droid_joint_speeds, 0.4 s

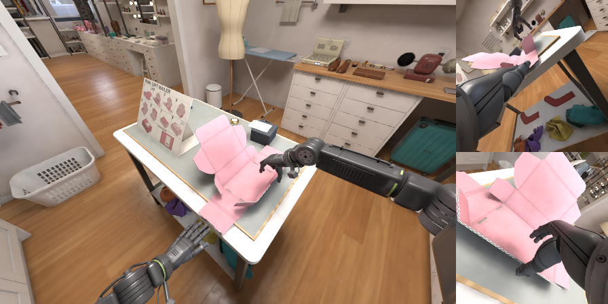R joints 70 51 -83 96 79 -46 -4, 555 -168 893, -1 0 -100, 68 74 0, 64, tips 13 1 106, 19 79 107, 5 76 106, -8 31 67, -17 30 56. L joints -24 47 -32 133 -3 -31 29, 315 114 788, 27 -20 -94, -77 54 -34, 23, tips 47 -87 62, 22 -121 81, 4 -126 89, -15 -121 82, -34 -104 70. Torso joints 726. Base. Head 0 43. Camera 136 0 1402, 74 0 -68, 0 -100 0

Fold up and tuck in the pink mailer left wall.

[0.00, 0.00, 0.00, 0.00, 0.00, 0.00, 0.00, 0.00, 0.000, -0.015, -0.003, -0.001, 0.017, -0.003, -0.002, 0.019, -0.001, -0.002, 0.117, 0.046, -0.017, 0.126, 0.045, 0.00, 0.00, 0.00, 0.00, 0.00, 0.00, 0.00, 0.71, 0.000, 0.000, 0.000, 0.000, 0.000, 0.000, 0.000, 0.000, 0.000, 0.000, 0.000, 0.000, 0.000, 0.000, 0.000, 0.000, 0.000, 0.000, 0.000, 0.00, 0.00]
